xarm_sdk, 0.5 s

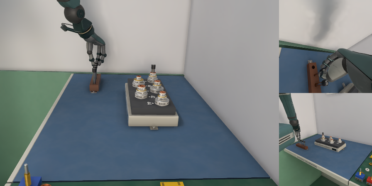R 631 248 91, 0 0 -100, 93 38 0, 9, tips 15 32 125, 24 56 125, 6 57 126. Camera 284 -807 356, 45 83 -34, 89 -46 5
arm.set_servo_cartesian([631.0, 247.8, 91.3, 179.9, 0.0, 112.1])
arm.set_gripper_position(81)
arm.move_thumb(15.2, 32.2, 124.7)
arm.move_index(23.6, 56.1, 125.2)
arm.move_middle(6.2, 56.7, 125.8)

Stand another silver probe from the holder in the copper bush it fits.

arm.set_servo_cartesian([631.3, 244.7, 155.4, 179.9, 0.0, 112.0])
arm.set_gripper_position(0)
arm.move_thumb(15.1, 37.7, 123.4)
arm.move_index(23.9, 54.6, 125.0)
arm.move_middle(6.2, 52.7, 123.8)
